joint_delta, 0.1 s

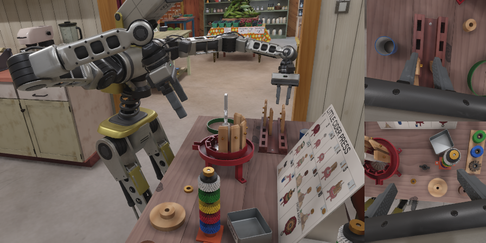R joints 144 72 -122 113 -72 78 10, 426 -296 1126, 37 21 -91, 49 -87 0, 110. L joints 92 47 -101 58 -59 76 -78, 560 309 941, 4 -42 -91, -99 -11 0, 28. Torso joints 409. Base. Camera 802 -896 1394, -49 77 -41, 86 51 -6

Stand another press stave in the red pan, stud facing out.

R500500500499500500500500 L487514498493496465545500 B500500500
